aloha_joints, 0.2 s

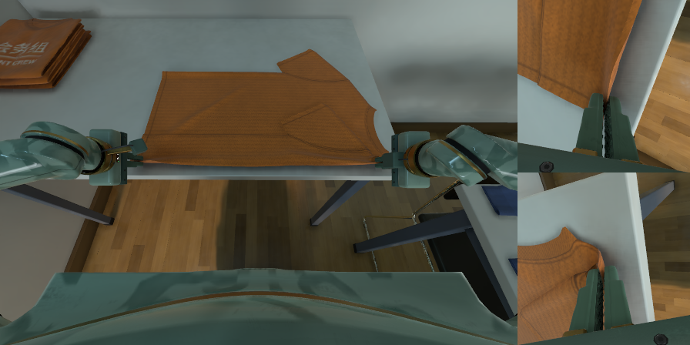R joints 70 79 -85 137 -162 77 -43, 428 -313 28, 46 0 -89, -89 0 -46, 4. L joints 61 77 -74 136 64 -81 0, 433 311 29, 45 1 -89, -89 0 -45, 5. Torso joints 238. Base. Head 0 63. Camera 173 0 472, 45 0 -89, 0 -100 0
[1.058, 1.344, -1.284, 2.376, 1.116, -1.406, -0.001, 0.04, 1.221, 1.373, -1.478, 2.390, -2.823, 1.346, -0.743, 0.04, 0.238, 0.000, 0.000, 0.000, -0.001, 1.098]

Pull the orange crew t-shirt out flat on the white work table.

[1.059, 1.349, -1.282, 2.374, 1.119, -1.391, -0.009, 0.20, 1.223, 1.373, -1.477, 2.390, -2.820, 1.347, -0.746, 0.19, 0.238, 0.000, 0.000, 0.000, 0.000, 1.098]
